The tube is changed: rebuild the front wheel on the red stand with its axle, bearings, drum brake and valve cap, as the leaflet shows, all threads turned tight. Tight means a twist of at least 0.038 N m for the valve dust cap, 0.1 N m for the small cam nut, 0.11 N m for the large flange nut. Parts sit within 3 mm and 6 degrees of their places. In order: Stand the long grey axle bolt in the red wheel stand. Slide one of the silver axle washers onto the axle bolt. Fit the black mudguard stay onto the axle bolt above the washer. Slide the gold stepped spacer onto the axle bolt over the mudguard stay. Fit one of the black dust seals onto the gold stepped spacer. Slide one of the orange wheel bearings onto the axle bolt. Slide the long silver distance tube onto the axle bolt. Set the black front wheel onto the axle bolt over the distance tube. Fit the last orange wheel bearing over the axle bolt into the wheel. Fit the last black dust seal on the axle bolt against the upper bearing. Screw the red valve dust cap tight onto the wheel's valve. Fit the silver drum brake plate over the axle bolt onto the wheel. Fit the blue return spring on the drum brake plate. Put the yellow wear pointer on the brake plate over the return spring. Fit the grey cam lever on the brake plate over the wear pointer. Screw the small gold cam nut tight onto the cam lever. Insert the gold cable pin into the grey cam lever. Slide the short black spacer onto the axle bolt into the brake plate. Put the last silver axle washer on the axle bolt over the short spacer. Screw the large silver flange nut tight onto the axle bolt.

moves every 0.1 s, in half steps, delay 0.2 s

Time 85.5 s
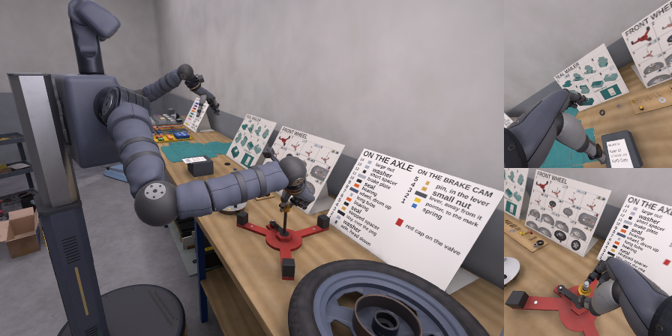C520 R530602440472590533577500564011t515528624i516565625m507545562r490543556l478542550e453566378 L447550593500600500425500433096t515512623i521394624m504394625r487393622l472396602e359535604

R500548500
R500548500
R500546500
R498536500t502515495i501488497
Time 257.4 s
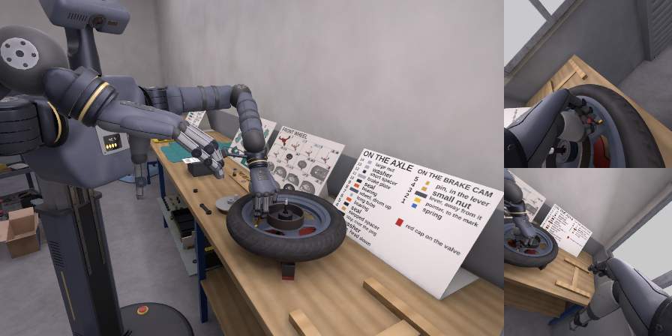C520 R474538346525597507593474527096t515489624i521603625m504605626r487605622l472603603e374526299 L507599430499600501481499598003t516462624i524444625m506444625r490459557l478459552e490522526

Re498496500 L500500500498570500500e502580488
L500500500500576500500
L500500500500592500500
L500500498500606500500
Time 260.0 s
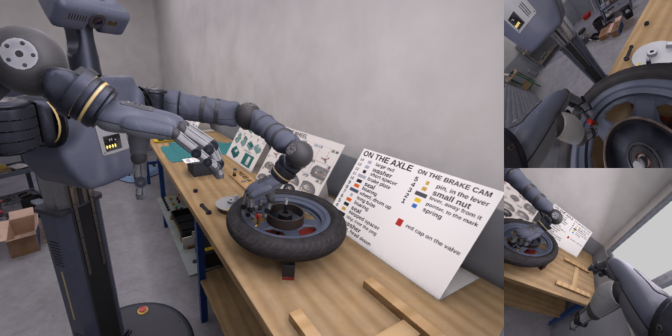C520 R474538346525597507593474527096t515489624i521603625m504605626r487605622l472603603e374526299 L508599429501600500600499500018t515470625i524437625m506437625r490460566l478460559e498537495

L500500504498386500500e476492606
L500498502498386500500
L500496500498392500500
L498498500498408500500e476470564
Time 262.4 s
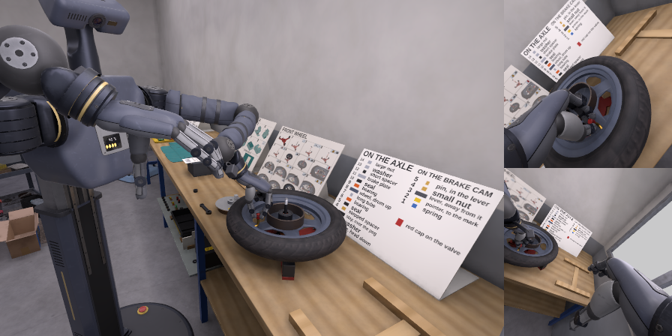C520 R474538346525597507593474527096t515489624i521603625m504605626r487605622l472603603e374526299 L507599429500600500401500484005t515465625i524445626m506445626r490460566l479461560e496539504

L498500502500526500500t501489497i499500499r500500497l501500497
L500500502500570500500i499502499r500500497l501500497e488472566
L502500502500600500500t500492498i499504499r500500497l500500498
L500500502500612500500t500491497r500500497l500500498
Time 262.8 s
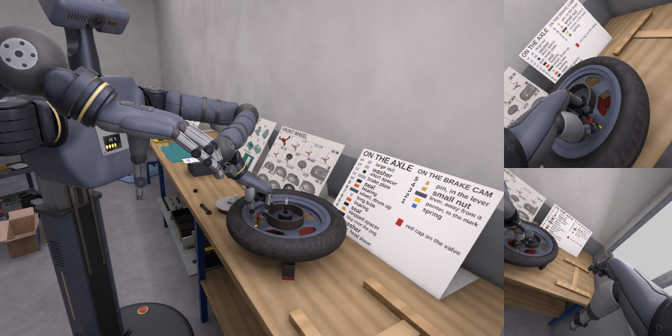C520 R474538346525597507593474527096t515489624i521603625m504605626r487605622l472603603e374526299 L507599429499600500400499508003t516463625i524444626m506445625r490460563l479461557e495537510

L500500502498606500500i499505498m500504498r500500497l500500498e470468578
L502498502498592500500t499491497r500500497l501499498e480454548
L502500500498582500500r500499497l501499498
L500500500498574502500l500499498
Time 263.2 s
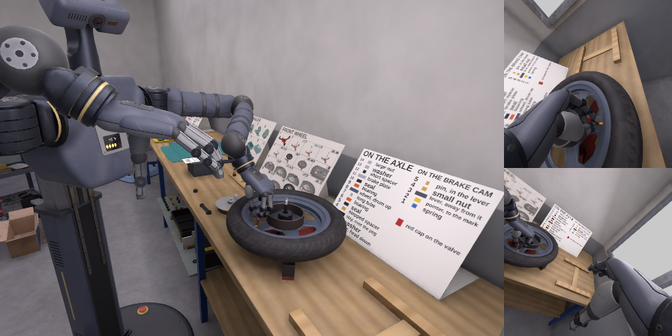C520 R474538346525597507593474527096t515489624i521603625m504605626r487605622l472603603e374525299 L507600430500600501434499575002t516462624i524444625m506445625r490460560l479460554e490529526

L500498500498564502500
L502498500498558500500r500499498l500499498
L502498500500558498500
L502498498500562500500e506530492
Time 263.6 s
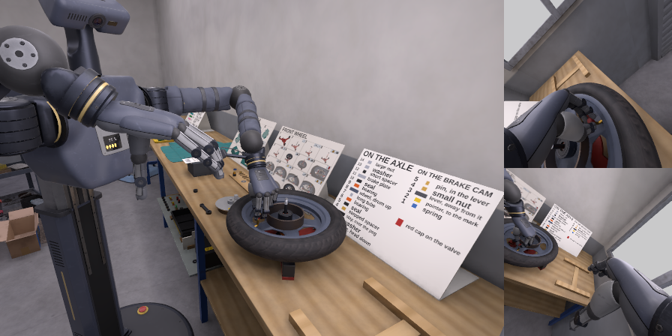C520 R474538346525597507593474527096t515489624i521603625m504605626r487605622l472603603e374526299 L507600430499600501473499596002t516462624i524444625m506445625r490459558l479459552e489523527

L500500498500568500500r499499499l500499500
L500500500498572500500
L500500500500584500500
L500500500500600500500
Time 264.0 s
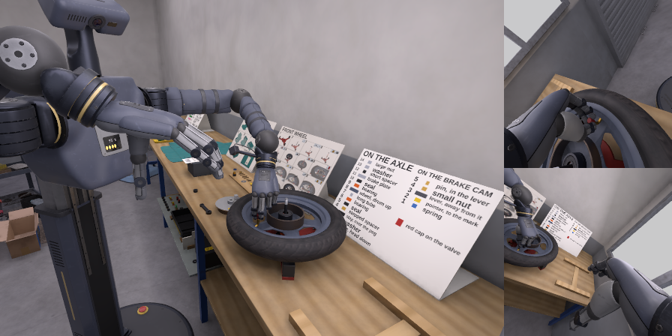C520 R474538346525597507593474527096t515489624i521603625m504605626r487605622l472603603e374526299 L508600430500600501528499596002t516462624i524444625m506445625r490458556l478458551e491530523

L500500498500610500500e528518412
L500500498500612500500
L500500498500614500500e522500394
L498500498502614500500m500503499r500499500
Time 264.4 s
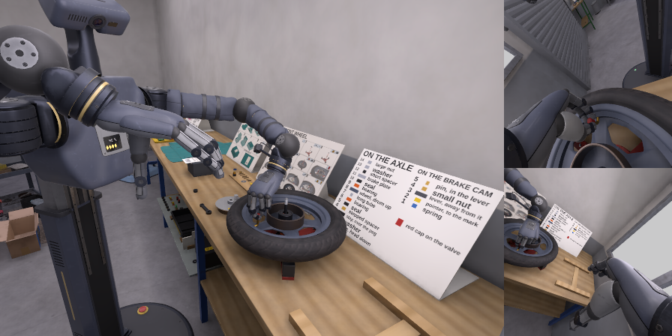C520 R474538346525597507593474527096t515489624i521603625m504605626r487605622l472603603e374525299 L508599430501600500582500557002t516462624i524444625m506445625r489458556l478458551e497535506

L500498498502584498500t499496499i499502499m500502499
L500498500502538498500t500501500i500499500m500499500r500501500
Lt500501500i500498500m500498500r500501500
Lt500502500i500497500m500497500
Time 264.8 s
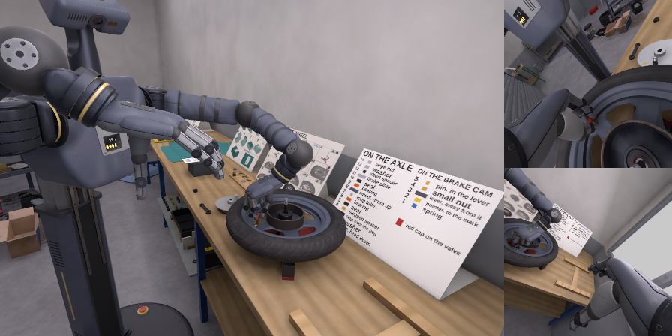C520 R474538346525597507593474527096t515489624i521603625m504605626r487605622l472603603e374526299 L508600429500600499600500491003t516463625i524444625m506445625r490457556l478458551e499535491

Lt500503500i500496500m500496500
L500500500t499506499i500495500m500493500r500501502l500501502
Ll500501503
Lt499503500m500497500r500501506l501502505
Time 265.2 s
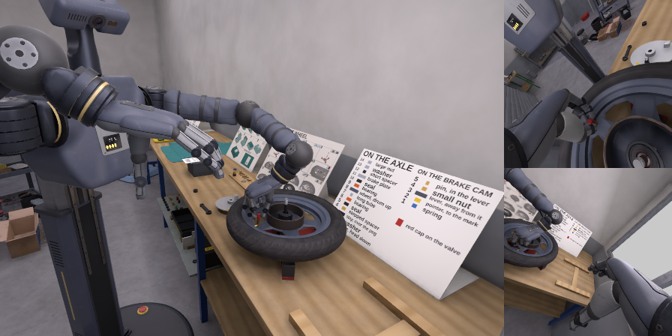C520 R474538346525597507593474527096t515489624i521603625m504605626r487605622l472603603e374526299 L508599429500600500600500490011t516466625i524440625m506441625r490458556l478458551e499535491

Lr500501504l500501503
hold
Lr500500502l500500502
Li499500500
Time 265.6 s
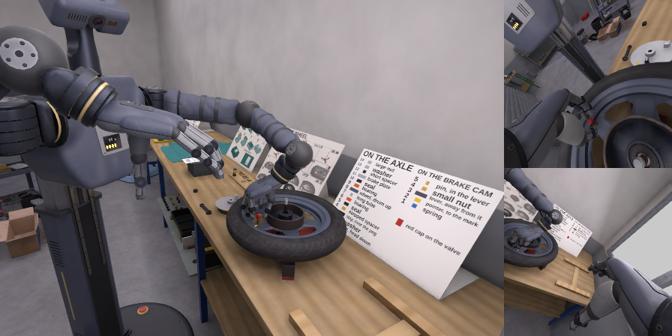C520 R474538346525597507593474527096t515489624i521603625m504605626r487605622l472603603e374526299 L508599429501600500600499490018t515470625i524437625m506437625r490460562l478460556e499535491

Lr500500502
Lr500500502l501500501
Lr500500502
L500500502500470500500e500496522
L500500502500424500500r500500501l500501501
L500500504500396500500e488500594
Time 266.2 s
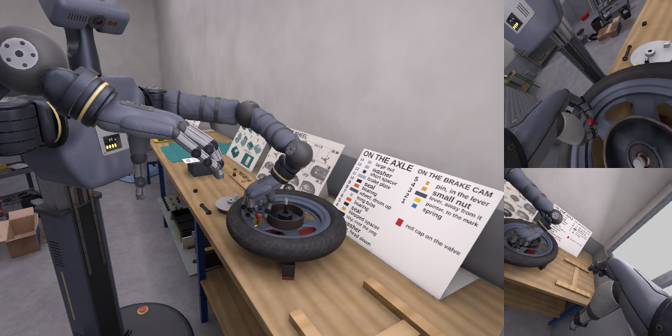C520 R474538346525597507593474527096t515489624i521603625m504605626r487605622l472603603e374526299 L508599429501600500600499507018t515470625i523437625m506437625r490460565l479460558e499535493

L498500504500388500500
L500498504498386500500e474492604
L498498502498386500500
L498498500498400500500e472478576
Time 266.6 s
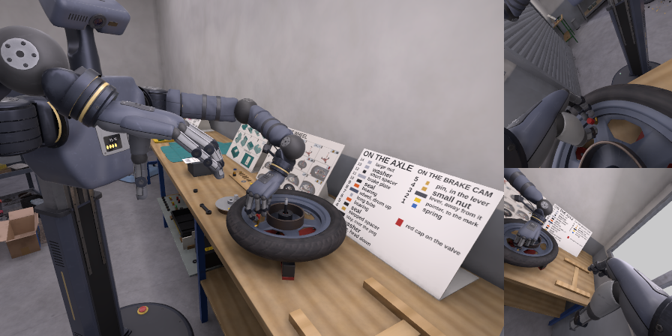C520 R474538346525597507593474528096t515489624i521603625m504605626r487605622l472603603e374526299 L508600430501600501570498572018t515470625i523437625m506437625r490460566l478461559e495534513

Re498498500 L498498500496418500500e480462548
L498500500498430500500
L498502500500434500500
L498500500500438500500
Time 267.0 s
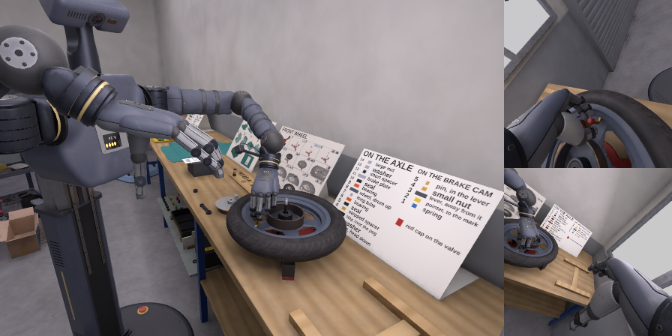C520 R474538346525597507593474527096t515489624i521603625m504605626r487605622l472603603e374525299 L508600430500600501505499600018t515470625i523437625m506437625r490460566l478461559e490527525

L498498500498442500500e494492510
L498498500498442500500
L498500500500436500500
L500500500500428500500
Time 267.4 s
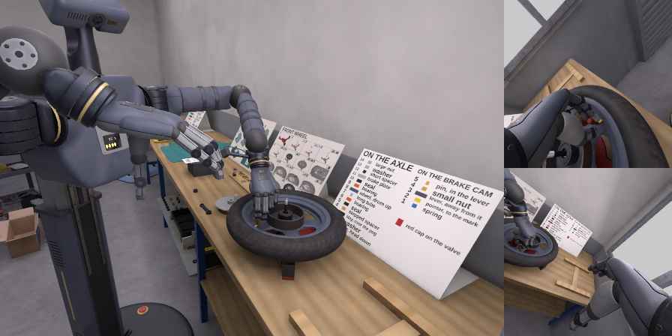C520 R474538346525597507593474528096t515489624i521603625m504605626r487605622l472603603e374526299 L507599430500600501461499592018t515470625i523437625m506437625r490460566l478461559e489525527

L502500498500424500500
L502498498500414500500
L500500498500400500500
L500500498500390498500e532528410
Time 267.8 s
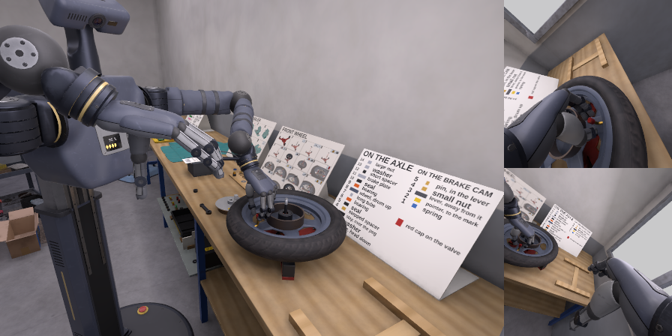C520 R474538346525597507593474528096t515489624i521603625m504605626r487605622l472603603e374526299 L507599430499600500420499560018t515470625i523437625m506437625r490460566l478461559e491531524

L500500498502388498500
L500500498502412500500t500494500i500504500m500505500
L498502498502458500500
Lt500494500i500505500m500505500
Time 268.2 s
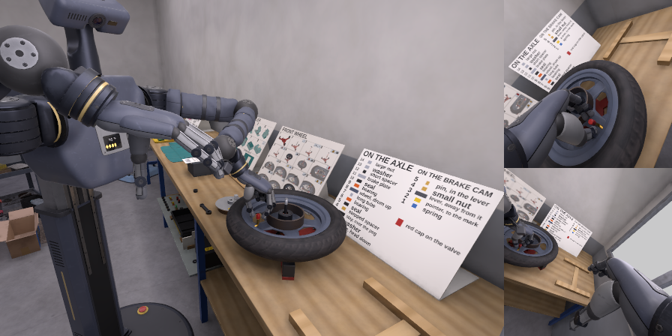C520 R474538346525597507593474527096t515489624i521603625m504605626r487605622l472603603e374526299 L507599429500600499401500489016t515469625i523438625m506438625r490460566l478461559e496538506

L498500504502498500500t500495500i500505500m500505500
L500500502t500500499i500505500m500505500
Li500501500m500505500
Lt500495498i500501499m500501499
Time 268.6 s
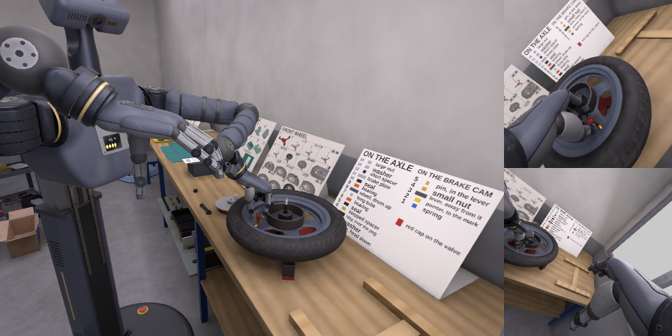C520 R474538346525597507593474527096t515489624i521603625m504605626r487605622l472603603e374526299 L507599430500600499401500483006t516465625i524443626m506444626r490460566l478461559e497538504

Lt500489498i500502499m500501499r500500499l501500499
Li500503499r500500497l501500497
Lt500492498m500502499
L502500500500524502500i499504499r500500497l500500497
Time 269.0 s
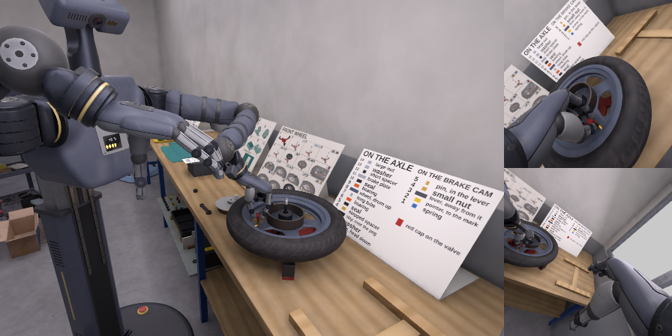C520 R474538346525597507593474527096t515489624i521603625m504605626r487605622l472603603e374526299 L507599429500600500401500484004t515463625i524443625m506444625r490460565l479461558e497538504

L502502502500564502500r500500497e488478560
L500500504500592500500l500499498
L500500504500602500500t501492498m500503499r500499498e472472588
L500500502498600500500t501491497i499505498r500499498l500499498
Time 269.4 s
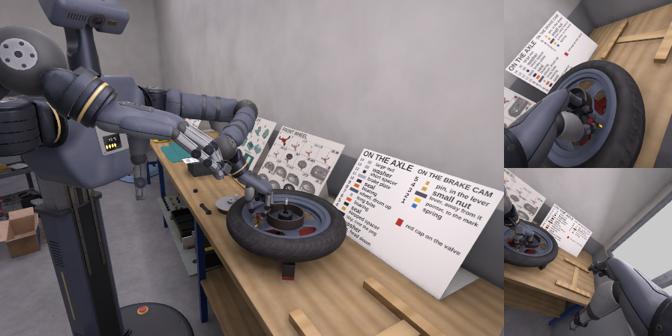C520 R474538346525597507593474527096t515489624i521603625m504605626r487605622l472603603e374526299 L507600430499600501406499534004t515463624i524444626m506445625r490460561l479460555e494535515

L500500502498594500500m500503498r500499498l500499498e476466558
Re504506500 L500500502498586500500r500499498l500499498e486452532
L500498500498574500500r500499498l500499498
Re496490500 L500498500498562500500r500499498e494480506
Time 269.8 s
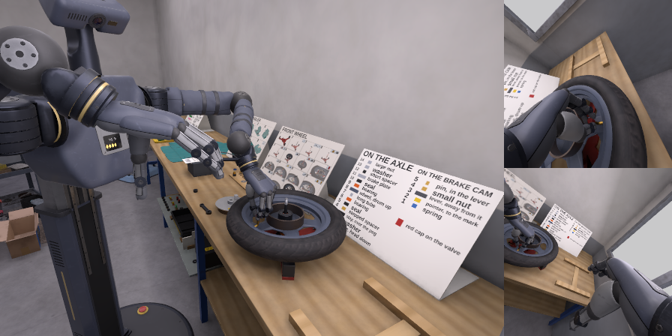C520 R474538346525597507593474527096t515489624i521603625m504605626r487605622l472603603e374527299 L507600430500600501448499585003t516462624i524444625m507445625r490459558l478459552e490527526

Re496492500 L500498500500556500500e502476494
L502498500500556500500
L502498500500556500500r499499499e502520498
L500498498500558500500e500552502
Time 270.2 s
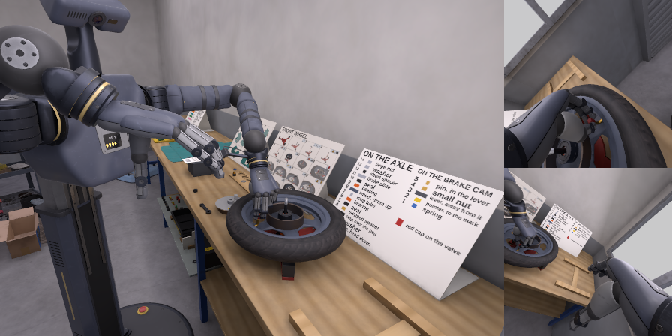C520 R474538346525597507593474527096t515489624i521603625m504605626r487605622l472603603e374525299 L508600430500600501483499599003t516462624i524444625m507445625r490458557l478458551e490522526

L500500500498562500500e502568492
L500500500498574500500e508568474
L500500500500588500500
L500500498500598500500
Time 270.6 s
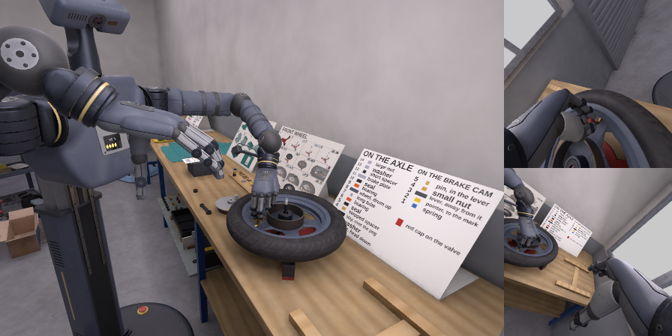C520 R474538346525597507593474528096t515489624i521603625m504605626r487605622l472603603e374526299 L508600430500600500531500595003t516462624i524444625m507445625r489457556l478458551e491535524

L500498498500598500500t500493498
L500498498500564500500t500497500i499502500m500501500
L498498500502524500500t500501500i500499500m500499500
L498500502t500501500i500498500m500497500
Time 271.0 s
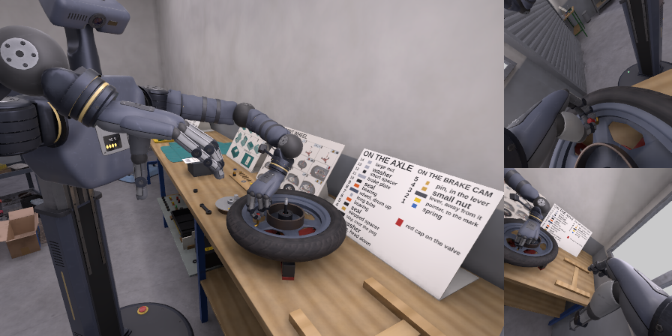C520 R474538346525597507593474527096t515489624i521603625m504605626r487605622l472603603e374526299 L508600429499600499581501558004t516463625i524444626m507445625r489457556l478458551e495539510

Lt500502500i500497500m500496500
Lt500503499i500495500m500495500
Lt500505499i500495500m500494500r500501504l500500502
Lt499504500l500501504
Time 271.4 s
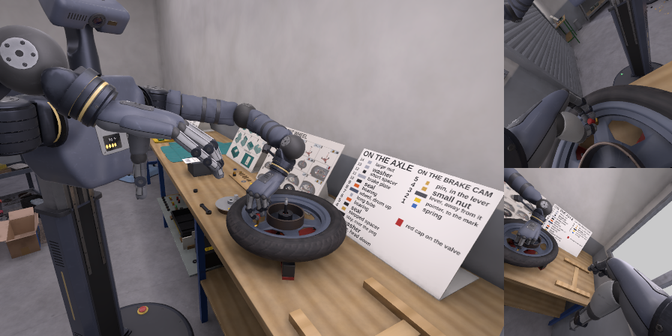C520 R474538346525597507593474528096t515489624i521603625m504605626r487605622l472603603e374526299 L508599430500600500583500556010t516466625i524440626m507440625r489457556l478458551e495539509

Lm500498501r501503504l501503504
Lr500501505l501502505
Lr500500505l500500503
Ll500500503
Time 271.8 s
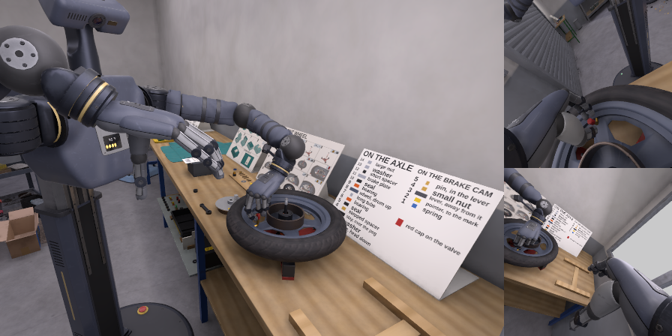C520 R474538346525597507593474527096t515489624i521603625m504605626r487605622l472603603e374526299 L508600430500600501582500557018t515470625i524437626m507436626r490460562l478461556e495539509

Lr500500502
Li499500500
Ll501500501
L500500500500496500500
L500500502500466500500e492492532
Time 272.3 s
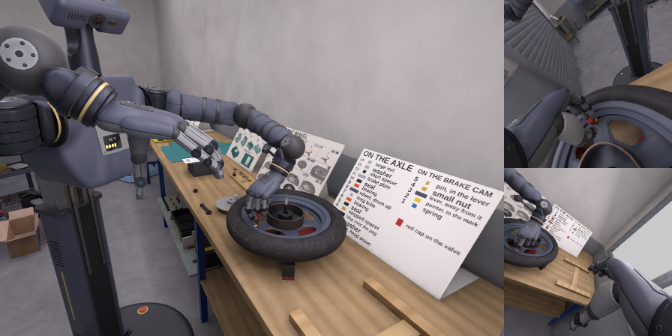C520 R474538346525597507593474527096t515489624i521603625m504605626r487605622l472603603e374526299 L508600430500600501582500557018t515470625i523437626m507436626r490460566l479461559e495539509

L498500504500432500500
L498500506500416500500
L498500504498414498500e476482564
L498498500498418498500
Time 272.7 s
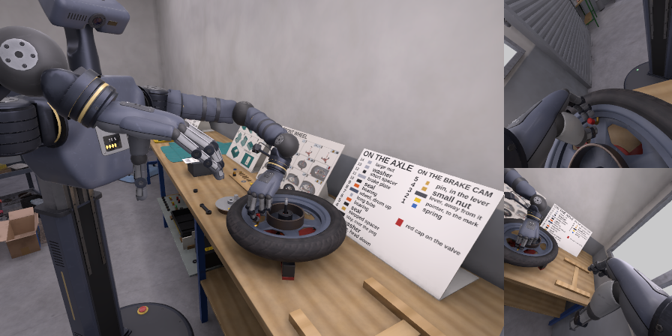C520 R474538346525597507593474527096t515489624i521603625m504605626r487605622l472603603e374526299 L508600430500600501552499585018t515470625i523437626m507436626r490460566l479461560e492538519

L498498500498424500500
L498500500498442500500t500494500i500506500m500506500
L498500500498472500500
L500500500t500494500i500506500m500506500
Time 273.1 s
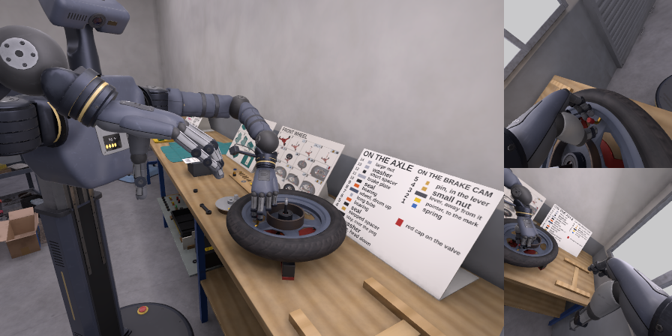C520 R474538346525597507593474527096t515489624i521603625m504605626r487605622l472603603e374526299 L507600430500600500500500600015t515468625i523438626m507438626r490460566l479461560e488533528

Lt500495500i500506500m500501500
L500500500t500495500i500501500m500500499
Lt500495498i500503498m500504498
Lt501488495i499507497m499509496r500500498l500500498
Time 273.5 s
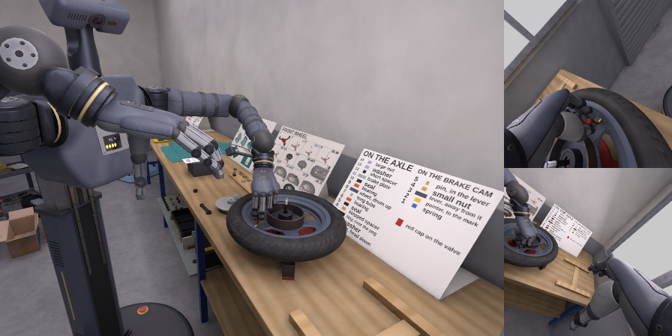C520 R474538346525597507593474527096t515489624i521603625m504605626r487605622l472603603e374526299 L507600430500600500497500600006t515463625i524443626m507441626r490460566l479461560e488533529

Lt501485494i498509497m499510496r500500497
Lr500500497l501500497
Lr500500497
Lm500507497r500500497l501499498
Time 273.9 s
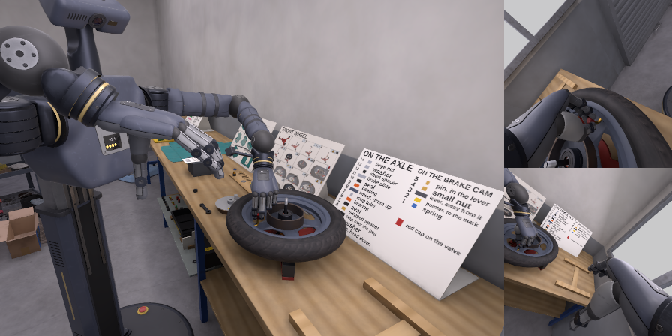C520 R474538346525597507593474527096t515489624i521603625m504605626r487605622l472603603e374526299 L507600430500600500497500600002t515462624i524445625m506444625r490460563l479461557e488533529

Lr500500497l500500498
hold
Lr500499497l500500498
hold
L498498500r500499498l500499498
hold
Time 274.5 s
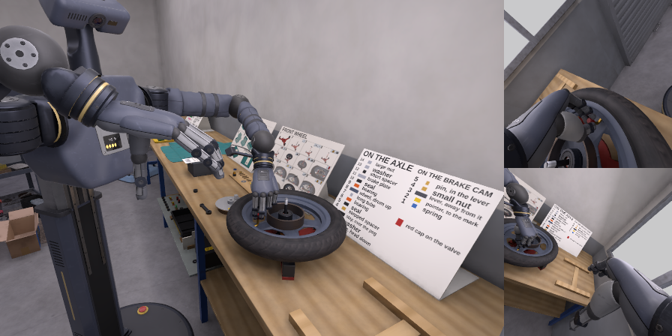C520 R474538346525597507593474527096t515489624i521603625m504605626r487605622l472603603e374526299 L507600430500600500497500600002t515462624i524445626m506444625r490459559l479460554e488533529

Lr500499498l500499498
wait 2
L500496500500526500500
L500498500502554500500
L500498498500564500500e516512466
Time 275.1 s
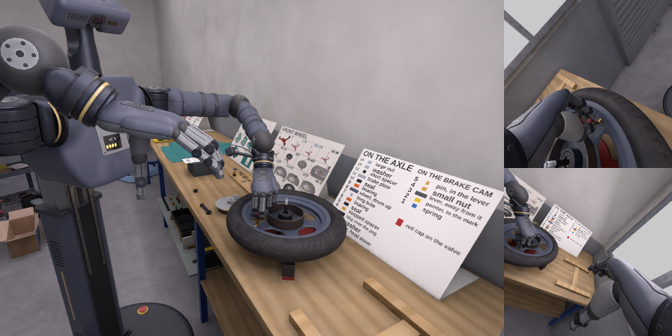C520 R474538346525597507593474527096t515489624i521603625m504605626r487605622l472603603e374526299 L507600430500600500505500600002t515462624i524445626m506444625r490458556l478459551e488534528

L500498498500564500500
L500498498500564500500t500485494i498508497m500505498r499499500l500499500
L498498500500562500500t500483493i498509496m500506497
L498498500500562500500t499482493i498510496
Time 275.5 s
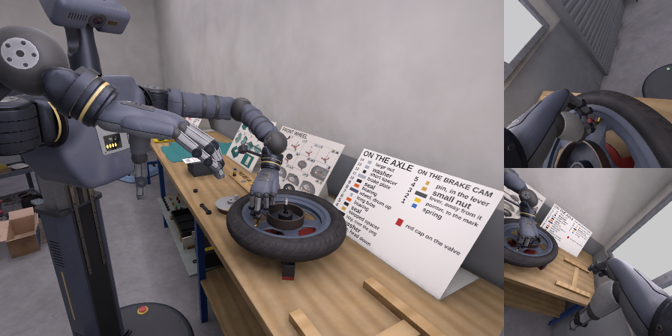C520 R474538346525597507593474527096t515489624i521603625m504605626r487605622l472603603e374526299 L508600430500600500545500589002t517462624i524444626m506445625r490458556l478459551e492537520

L498498498500560500500t498480491i498511495m499507496e518498448
Re498496502 L498498498502538500500t498479491
Lm500506497
Li497511496
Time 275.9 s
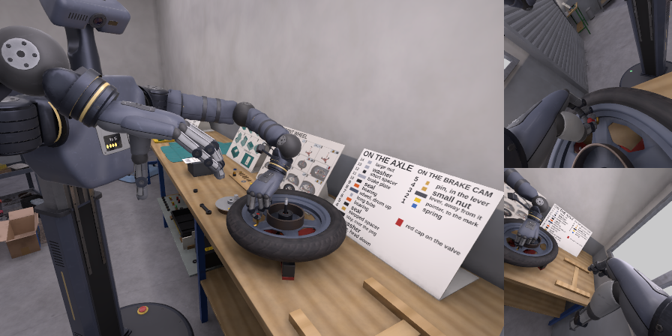C520 R474538346525597507593474527096t515489624i521603625m504605626r487605622l472603603e374526299 L508600430500600500580500560000t518461624i524445625m505446624r489457556l478458551e495538511

hold
Lt496480491
L498496498500494500500
L498498500500474500500
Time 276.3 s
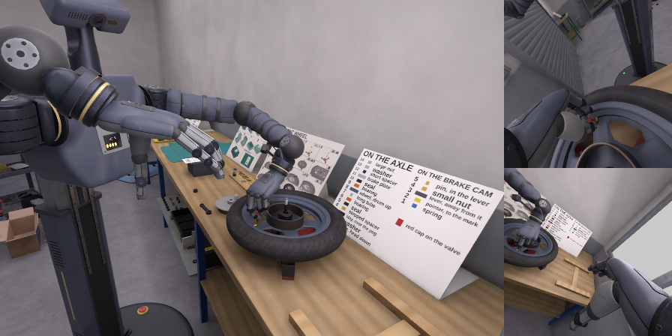C520 R474538346525597507593474528096t515489624i521603625m504605626r487605622l472603603e374526299 L508600430500600500580500560001t518461624i524444626m506446624r489457556l478458551e495537510

L496498500500454498500
L496496500500446498500
L498496500500444500500
L498498500500444500500
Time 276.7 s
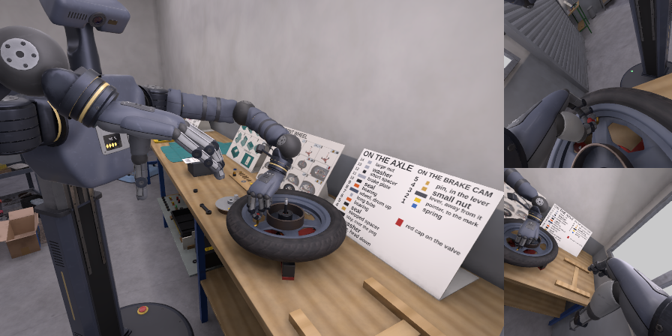C520 R474538346525597507593474527096t515489624i521603625m504605626r487605622l472603603e374526299 L508600430500600500565500576001t517461624i524445625m506445625r489457556l478458551e493537517

L498498500500448500500t499485495i498507497m500506498
L498498500500470500500t501496499i500502499m500503499
Lt502501500i500498500m500501499
Lt502502500i500497500m500499499
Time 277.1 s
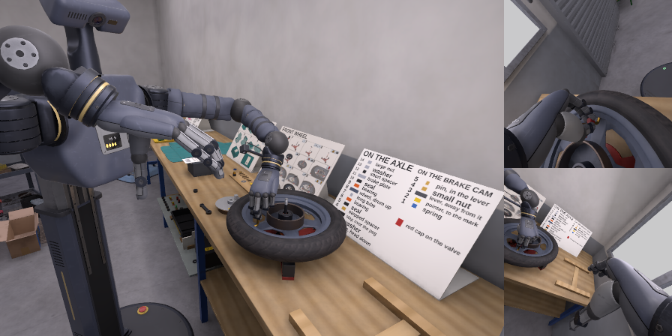C520 R474538346525597507593474527096t515489624i521603625m504605626r487605622l472603603e374526299 L507599430500600500531500595002t514461624i523446625m507443626r489457556l478458551e490536524

Lt501503499i500496500m500498499
Lt501504499i500495500m500496499
Lt500505500i500494500m500494500r500502503l500500503
Lm500496500r500502507l501502505
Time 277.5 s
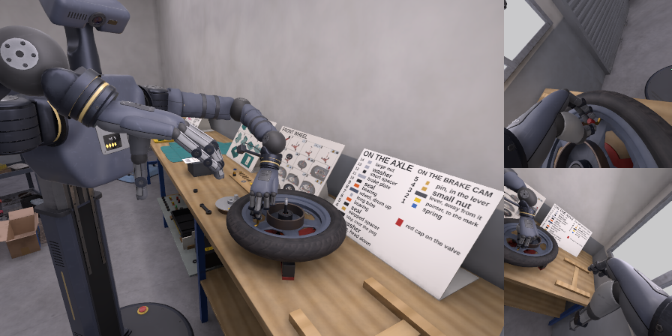C520 R474538346525597507593474527096t515489624i521603625m504605626r487605622l472603603e374526299 L507599430500600500530500595009t515465624i524442625m507441625r489457556l478458551e490536524

Ll501502506
Lr500500502
Lr500500502
Lr500500502l500500502
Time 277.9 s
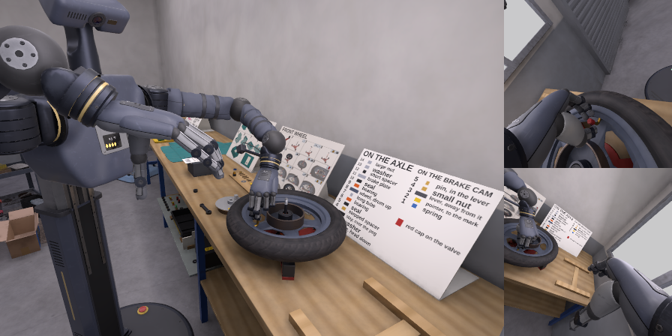C520 R474538346525597507593474527096t515489624i521603625m504605626r487605622l472603603e374526299 L507599430500600500531500595018t515469624i524437625m507437625r490459562l478460557e490536524

hold
Lr500500502
Ll501501501
L500502500
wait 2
L500500500500494500500
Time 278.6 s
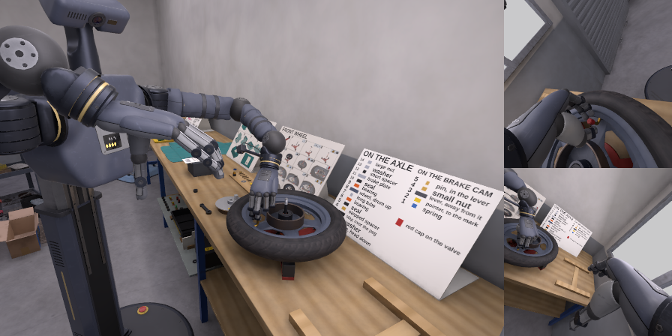C520 R474538346525597507593474527096t515489624i521603625m504605626r487605622l472603603e374526299 L507600430500600500531500595018t515470624i524437625m507437625r490460566l479461560e490536524

L500500502500468500500e494484516
L498500502502442500500
L496498502500448500500t500496500i500504500m500504500
L498498500498476500500
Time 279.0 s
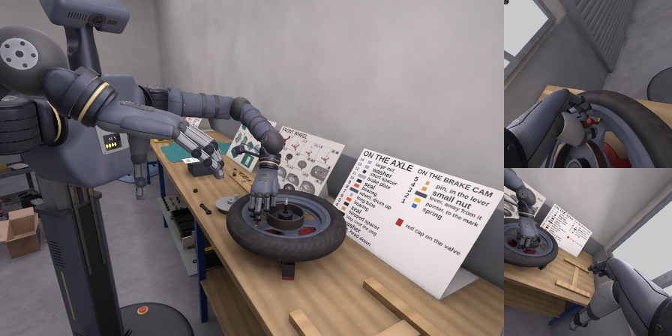C520 R474538346525597507593474527096t515489624i521603625m504605626r487605622l472603603e374526299 L507600430500600501508499600018t515470624i524437625m507437625r490460566l479461560e489533527

Lt500496500i500504500m500504500
L500500500t500497500i500504500m500499500
Lt499497500i500504500
Lt499497500i500505500
